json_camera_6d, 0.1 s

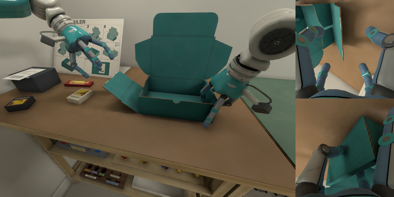R 204 18 370, -9 61 79, -87 -43 24, 4, tips 0 -4 121, 85 0 118, 0 13 121, -76 0 122. L -168 -113 390, 59 74 34, -71 67 -22, 90, tips 0 52 123, 52 0 123, 0 -52 123, -52 0 123. Base. Head 13 34. Camera 257, 0 -83 -56
{"right": {"position": [0.204, 0.018, 0.370], "rotation": [-0.485, 0.661, -0.572, -0.870, -0.434, 0.236], "gripper": 0.004, "thumb": [0.000, -0.004, 0.121], "index": [0.085, 0.000, 0.118], "middle": [0.000, 0.013, 0.121], "ring": [-0.076, 0.000, 0.122]}, "left": {"position": [-0.168, -0.113, 0.390], "rotation": [0.383, 0.112, -0.917, -0.714, 0.666, -0.217], "gripper": 0.090, "thumb": [0.000, 0.052, 0.123], "index": [0.052, 0.000, 0.123], "middle": [0.000, -0.052, 0.123], "ring": [-0.052, 0.000, 0.123]}, "base": [0.000, 0.000, 0.000], "head": [0.220, 0.599]}

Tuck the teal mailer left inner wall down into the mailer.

{"right": {"position": [0.206, 0.025, 0.374], "rotation": [-0.488, 0.655, -0.576, -0.868, -0.432, 0.245], "gripper": 0.000, "thumb": [0.000, 0.015, 0.106], "index": [0.085, 0.000, 0.117], "middle": [0.000, -0.017, 0.097], "ring": [-0.076, 0.000, 0.122]}, "left": {"position": [-0.182, -0.077, 0.417], "rotation": [0.401, 0.086, -0.912, -0.708, 0.661, -0.249], "gripper": 0.090, "thumb": [0.000, 0.052, 0.124], "index": [0.051, 0.000, 0.123], "middle": [0.000, -0.052, 0.123], "ring": [-0.051, 0.000, 0.123]}, "base": [0.000, 0.000, 0.000], "head": [0.220, 0.599]}
